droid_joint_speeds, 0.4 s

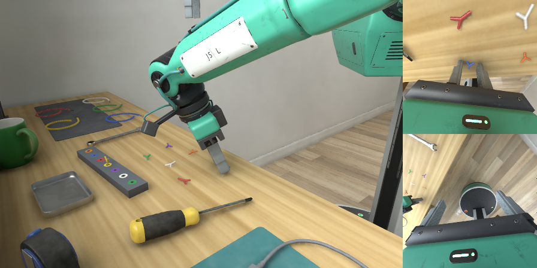R joints 108 13 -87 84 -73 98 -107, 577 25 309, 0 0 -100, 0 -100 0, 110. L joints 97 65 -119 103 107 -79 -125, 468 380 15, -35 -14 -92, 38 -93 0, 30. Torso joints 579. Camera 417 891 286, 16 -91 -37, -99 -16 -4

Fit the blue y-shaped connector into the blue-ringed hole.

[0.00, 0.00, 0.00, 0.00, 0.00, 0.00, 0.00, 0.00, 0.00, 0.00, 0.00, 0.00, 0.00, -0.01, 0.00, 0.77, 0.000]
